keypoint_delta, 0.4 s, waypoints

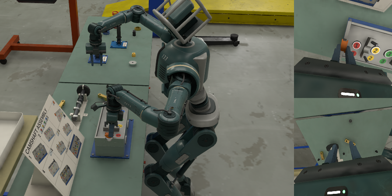R -264 1038 1929, 0 100 0, 100 0 9, 38. L -140 1086 1360, -10 99 -12, 3 12 99, 16. Base. Camera 1229, 1 55 84, 100 -2 0

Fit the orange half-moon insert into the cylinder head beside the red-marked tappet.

R501499501499501497499501496 L501509489496497503496505535 B499500500
